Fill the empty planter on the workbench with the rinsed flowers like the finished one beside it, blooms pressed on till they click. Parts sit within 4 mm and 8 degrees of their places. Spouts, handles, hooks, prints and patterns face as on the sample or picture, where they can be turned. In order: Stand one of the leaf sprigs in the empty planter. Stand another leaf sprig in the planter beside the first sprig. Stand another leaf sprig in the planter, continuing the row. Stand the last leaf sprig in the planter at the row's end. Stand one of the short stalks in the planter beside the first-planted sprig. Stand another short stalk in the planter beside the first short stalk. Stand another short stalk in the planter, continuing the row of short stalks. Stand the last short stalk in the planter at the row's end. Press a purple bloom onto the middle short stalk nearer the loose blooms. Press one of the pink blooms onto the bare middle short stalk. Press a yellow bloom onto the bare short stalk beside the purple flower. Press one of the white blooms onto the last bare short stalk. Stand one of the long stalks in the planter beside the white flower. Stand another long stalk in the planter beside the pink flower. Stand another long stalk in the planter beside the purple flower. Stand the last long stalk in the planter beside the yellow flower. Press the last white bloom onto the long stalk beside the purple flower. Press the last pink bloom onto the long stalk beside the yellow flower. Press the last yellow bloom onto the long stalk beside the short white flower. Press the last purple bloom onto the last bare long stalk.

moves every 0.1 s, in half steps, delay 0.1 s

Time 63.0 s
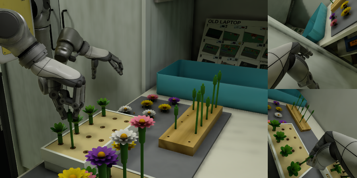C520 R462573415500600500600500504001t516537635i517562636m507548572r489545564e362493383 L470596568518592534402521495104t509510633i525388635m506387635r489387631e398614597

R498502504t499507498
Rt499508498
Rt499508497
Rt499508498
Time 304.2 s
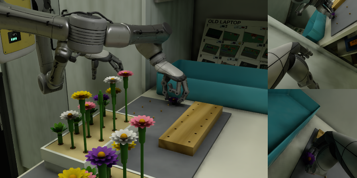C520 R539604518500600500587500450037t514522634i526575636m507574636r489544570e467532461 L470596569518592534402521495104t509510633i525388635m506387635r489387631e397614598

Rm500497499r500500497
Ri499496499r500501497
hold
Rt500505500r500501498
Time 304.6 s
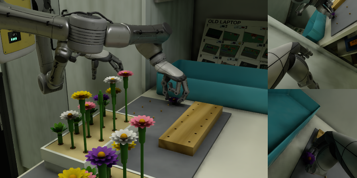C520 R539604518500600500587500450036t514522634i526575635m507573635r489544566e467532461 L470596569518592534402521495104t509510633i525388635m506387635r489387631e397614598

R498490499i500497500
R498476499
R496458495
R491444491
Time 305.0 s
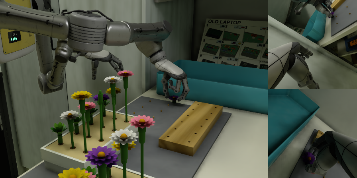C520 R539601518500600500587500451035t514523634i526574635m507573635r489545565e467531461 L470596569518592534402521495104t509510633i525388635m506387635r489387631e397614598

R485434481e499472472
R479426468499502502500t500506499i500496500m500497500
R469424452499504502500t500507498i500496499r500500499
R462422441500504500500t500508498i499495499m500496499
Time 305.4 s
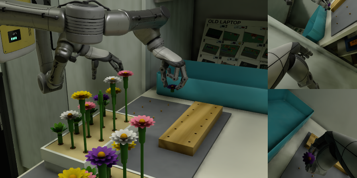C520 R536588513500600500586500450034t514523634i526574636m507572635r489545565e467524454 L470596569518592534402521495104t509510633i525388635m506387635r489387631e396613598

R456424433500504500500t500509499i499495499m500495499r500501498
R452428429499504502500t500508499
R449432425499506502500t500508499
R448436424499506502500t500508499r500500499e465468426
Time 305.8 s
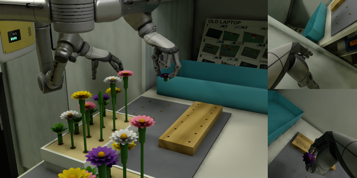C520 R527573500501600500585499447032t514524634i525573636m507571636r489546563e463515439 L470596569518592534402521495104t509510633i525388635m506387635r489387631e396613598

R449440422499506502500t500508498e460472426 Le504502497
R448442420t500508498e454472425
R446442419501504503500t500508498
R444450418501506503500t500507499
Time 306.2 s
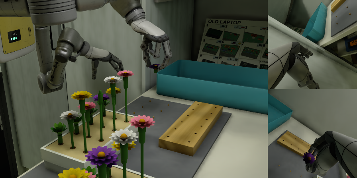C520 R517560484501600500583499445031t514525634i525573636m507571636r489546562e454508423 L471596569518592534402521495104t509510633i525388635m506387635r489387631e397613598

R444450418499506502500t500507499
R444452418499506502500t500507499
R443454417499506502500t500507499
R444456415499506502500t499507499
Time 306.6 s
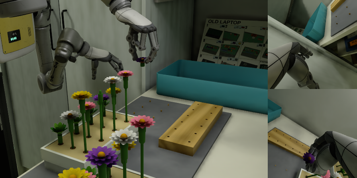C520 R506551467501600500581499441030t514525634i525572636m507571636r489546562e442501409 L470596569518592534402521495104t509510633i525388635m506387635r489387631e396613598

R444460415499506502500t499507499
R442464414499506502500t499507499
R441468411499506502500t499507499
R441474411499506502500t499506499
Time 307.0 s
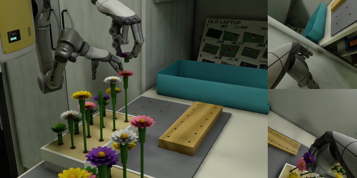C520 R494543449501600500578499438030t514525634i525572636m507570636r489546562e425496396 L470596569518592534402521495104t509510633i525388635m506387635r489387631e396613598

R443482417499506502500t499506499
R448492424499506502500t499506498
R456506438t499506498
R468520453499504502500t499505499i500497499
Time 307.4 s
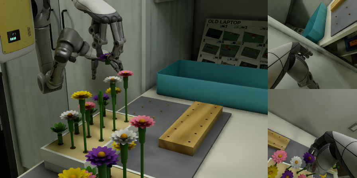C520 R482541430500600500576500435030t515526634i525572636m507570636r489546562e401492386 L470596568518592534402521495104t509510633i525388635m506387635r489387631e396613598

R479528471t499506499
R489524487500502500500t498504500i500498500m500498499r500500501
R495516497t498504500
R497508501t498504500r500499502
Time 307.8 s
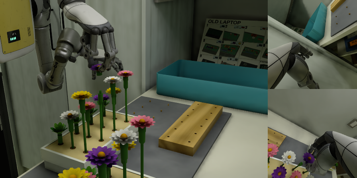C520 R480546426500600500575500434030t514525634i526572636m507570635r489546562e396493384 L470596568518592534402521495104t509510633i525388635m506387635r489387631e397613598

Rt499506499i500497499m499497499
Rt499507499
R498498504t499507498
Rt499507499m500497499
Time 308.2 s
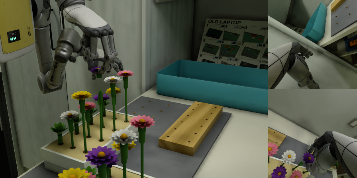C520 R480547425500600500575500434030t514525634i526572635m506570635r489545564e395494384 L470596569518592534402521495104t509510633i525388635m506387635r489387631e397613598

Rt498506499i500497500
Rt498506499
Rt498506498
R499498506t498507499
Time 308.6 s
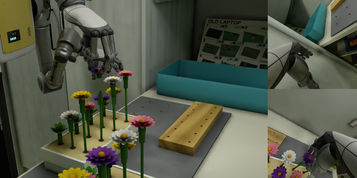C520 R480547425500600500575500434029t514525634i526572636m507570635r489545564e395494384 L470596569518592534402521495104t509510633i525388635m506387635r489387631e396613598

Rt498506499
Rt498506499
R498496504t498506499
Rt498507499
R498500504t498507499
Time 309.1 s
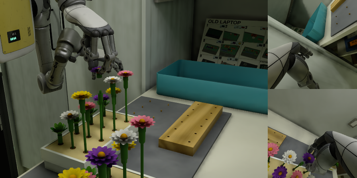C520 R480547426500600500575500434029t514525634i526572636m507570635r489545564e396494384 L470596569518592534402521495104t509510633i525388635m506387635r489387631e396613598

R500516500t498507499
R500532496t498506498
R499534497t498506498
R498526499t498506498
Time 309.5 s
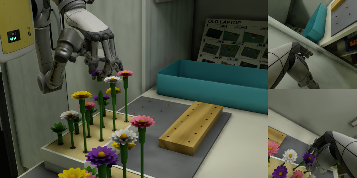C520 R480550425500600500575500434029t514525634i526572636m507570635r489545564e396495384 L470596569518592534402521495104t509510633i525388635m506387635r489387631e396613598

R496514503t498507499
R498506504t498508499
R499502502t498508499
R499502502t498508499m500497499
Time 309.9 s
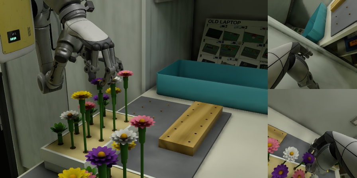C520 R480554425500600500575500434032t514524634i526572636m507570635r489545564e396496384 L470596568518592534402521495104t509510633i525388635m506387635r489387631e396613598

R499504502t498508499
R498508504t499509498
Rt499509498
Rt499510498
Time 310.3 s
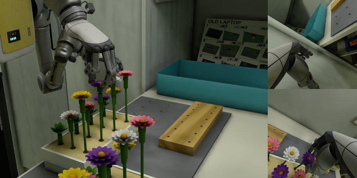C520 R480555425500600500575500434034t514522635i527573636m507571636r489545564e396497384 L470596569518592534402521495104t509510633i525388635m506387635r489387631e396613598

Rt499510499
Rt499510499
R497498501t499513498i499494499
R496498498t500517497i498492498m500494498
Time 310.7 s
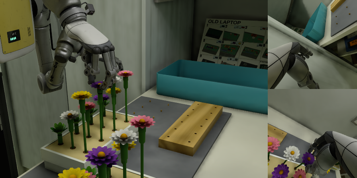C520 R480556425500600500575500434035t514521635i527573636m507571636r489545564e396497384 L470596569518592534402521495104t509510633i525388635m506387635r489387631e396613598

R494500494t500521495i498490497m500492497r500501498
R492500493t500521495
R493502496t500520495r500501497
R496506498t500520496
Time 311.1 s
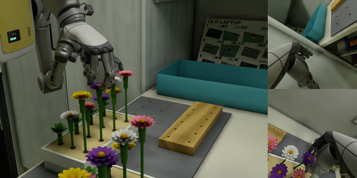C520 R479556424500600500575500434034t514522635i526574636m507572636r489546563e395497383 L470596569518592534402521495104t509510633i525388635m506387635r489387631e396613598

R499510502t500521495i498489497m500491497
R499514502t501523495i498488497m500490497r500501499
R499518502t501525494i498487497m499489497
R497522501t501525494
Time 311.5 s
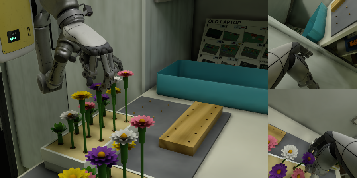C520 R479557424500600500575500434034t514522634i526573636m507571636r489546561e394497383 L470596569518592534402521495104t509510633i525388635m506387635r489387631e396613598

R497528501t503525494m499488496
R497532501t503525494
R498534499t503525494
R498536499t503526494i498487497
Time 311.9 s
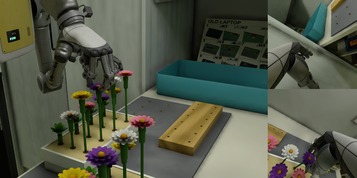C520 R479557424501600500575499434034t514522634i526573636m506571635r489547560e395497383 L470596569518592534402521495104t509510633i525388635m506387635r489387631e397613598

R500500500500500500500t503526495
R498500499499500502500t503526495 L501500498
Rt503526494
Rt503525494
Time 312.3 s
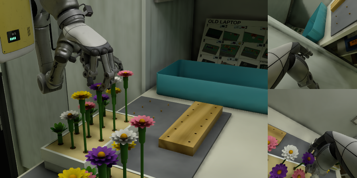C520 R479557424501600500575499434034t514522635i527573636m507571636r489547560e395497383 L470596569518592534402521495104t509510633i525388635m506387635r489387631e397613598

R495504502500500500500t503525494
Rt503525494
Rt503525494
Rt503525494
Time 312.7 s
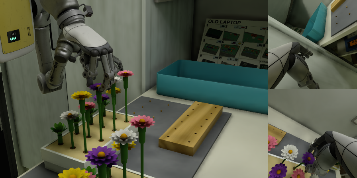C520 R479557423501600500575500434034t514522635i527573636m507571636r489547560e394497383 L470596569518592534402521495104t509510633i525388635m506387635r489387631e396613598

R496504503t503525494
R495500504t503525494
R496496503t502517497i498491498m500492497
Rt500504500i500498500m500498500
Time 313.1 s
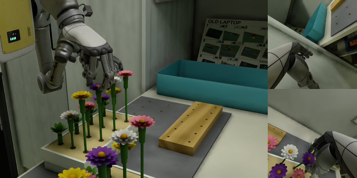C520 R479557424500600500575500434034t514522635i527573636m507571636r489547560e394497383 L470596569518592534402521495104t509510633i525388635m506387635r489387631e396613598

R496498503t500499500i500501500m500501500
hold
Rt500500499i500501500m500501500
Rt500500499i500501500m500501500
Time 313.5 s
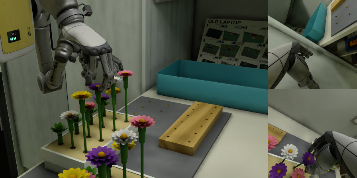C520 R479556424500600500575500434038t513519635i527574636m507572636r489547560e394497383 L470596569518592534402521495104t509510633i525388635m506387635r489387631e396613598

R499498502t500497500i500504500m500504500
Rt499495500i499510499m500511499r500498504
Rt499497500i499507499r500497507
Rt500500499m500505500r500497507
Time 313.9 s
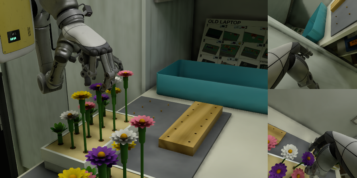C520 R479557423500600500575500434048t513516634i526581636m507580635r489546562e394497383 L470596569518592534402521495104t509510633i525388635m506387635r489387631e396613598

Rt500503500r500499506
Rt501503500i500499500r500500504
Rr500500503
hold
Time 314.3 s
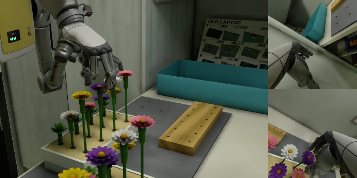C520 R479557423500600500575500434048t513518634i526582635m507582636r489544570e394497383 L470596569518592534402521495104t509510633i525388635m506387635r489387631e396613598

Rt500501500
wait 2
R496498503
R494498503
R491498504
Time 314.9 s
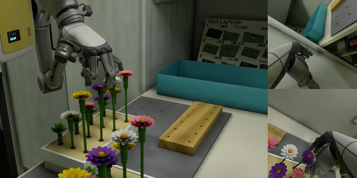C520 R478557424500600500575500434047t513519634i526582635m507582636r489543571e394497383 L470596569518592534402521495104t509510633i525388635m506387635r489387631e396613598

hold
R495498502
R496498503
hold
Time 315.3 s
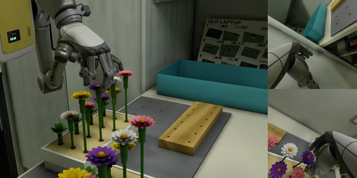C520 R477557424500600500575500434047t513519634i526582635m507582636r489543571e393497383 L470596569518592534402521495104t509510633i525388635m506387635r489387631e396613598

hold
hold
R501498503
hold
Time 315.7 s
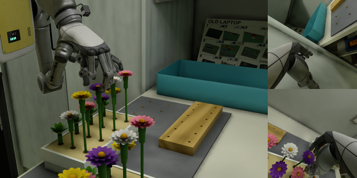C520 R477557424500600500575500434047t513519634i526582635m507582636r489543571e393497383 L470596569518592534402521495104t509510633i525388635m506387635r489387631e396613598

hold
hold
R497494501
R497492501t500498500i500502500m500502499
R498488504
